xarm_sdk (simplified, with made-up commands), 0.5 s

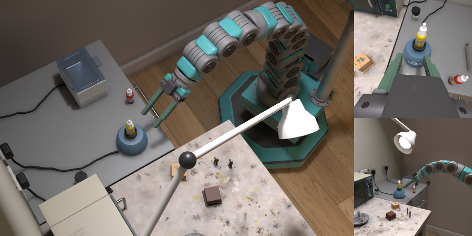R 653 -116 871, 76 -14 -64, -18 -98 0, 44. Camera 1243 450 2403, -37 -29 -88, -65 76 2
arm.set_servo_cartesian([653.3, -116.4, 870.6, -179.9, -50.5, -10.5])
arm.set_gripper_position(467)

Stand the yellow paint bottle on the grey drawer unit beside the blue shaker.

arm.set_servo_cartesian([658.5, -116.6, 869.0, -180.0, -51.9, -10.8])
